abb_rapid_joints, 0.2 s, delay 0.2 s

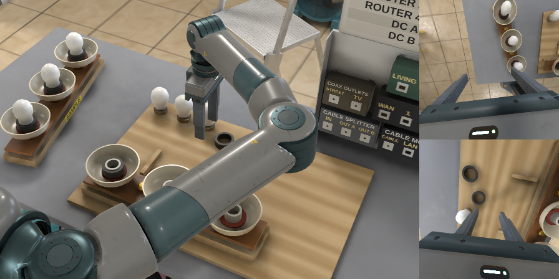R joints 95 32 -92 88 -85 91 -34, 666 -179 962, -2 1 -100, -100 0 2, 62. L joints -28 135 37 90 129 -90 25, 564 410 1205, 0 0 -100, 0 -100 0, 128. Torso joints 664. Base. Camera -264 -633 1917, 65 31 -70, 43 -90 -1
T_ROB_R: MoveAbsJ [95.4,32.3,-91.9,87.9,-84.6,91.2,-34.4], vmax, fine, tool0;
T_ROB_R: g_MoveTo 61.6;
T_ROB_L: MoveAbsJ [-28.0,135.1,36.6,89.8,128.7,-89.6,24.9], vmax, fine, tool0;
T_ROB_L: g_MoveTo 128.0;
Set_torso [663.6];
Set_base [0.0,0.0,0.0];

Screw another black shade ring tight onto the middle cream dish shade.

T_ROB_R: MoveAbsJ [92.4,31.2,-92.4,78.5,-87.6,89.4,-63.0], vmax, fine, tool0;
T_ROB_L: MoveAbsJ [-27.9,135.1,36.6,89.9,128.7,-89.7,24.9], vmax, fine, tool0;
Set_base [0.1,-0.1,0.0];
